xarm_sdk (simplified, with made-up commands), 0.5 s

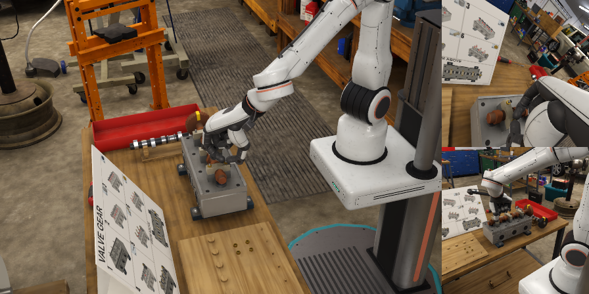R 513 86 152, -2 -1 -100, 74 -67 -1, 0, tips 24 54 155, 26 79 157, 9 64 90, -14 59 80, -31 59 72. Base. Camera 758 1172 958, -17 -81 -56, -97 24 -5
arm.set_servo_cartesian([513.1, 85.8, 151.6, -179.4, 1.2, 48.1])
arm.set_gripper_position(0)
arm.move_thumb(23.7, 54.3, 154.8)
arm.move_index(26.1, 78.8, 156.9)
arm.move_middle(9.2, 63.6, 89.7)
arm.move_ring(-13.9, 59.4, 80.0)
arm.move_little(-31.0, 59.1, 72.5)
base.move(0.0, 0.0, 0.0)

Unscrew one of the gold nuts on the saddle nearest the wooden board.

arm.set_servo_cartesian([515.6, 85.0, 151.8, -179.6, 0.4, 83.8])
arm.move_thumb(25.6, 64.1, 149.8)
arm.move_index(27.9, 68.3, 151.8)
arm.move_middle(9.2, 64.4, 88.8)
arm.move_ring(-14.5, 60.5, 79.4)
arm.move_little(-30.1, 58.5, 73.1)
base.move(-0.1, 0.1, 0.0)
